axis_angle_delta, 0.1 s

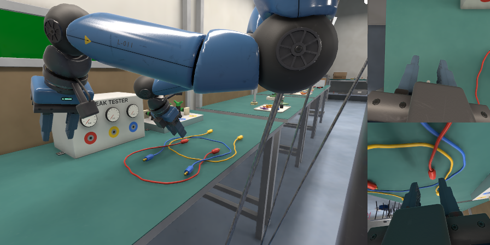R 439 -67 858, -5 -61 -79, 100 -8 0, 34. L 440 330 954, 53 4 -85, -13 -98 -13, 34. Base. Camera -31 474 1078, 61 -75 -25, -77 -63 -1

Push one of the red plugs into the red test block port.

right position: 0.5 -1.9 -2.2; rotation: 0.06 -0.07 -1.00 0.6
left position: 0.0 0.0 0.0
base: 0.0 0.0 0.0
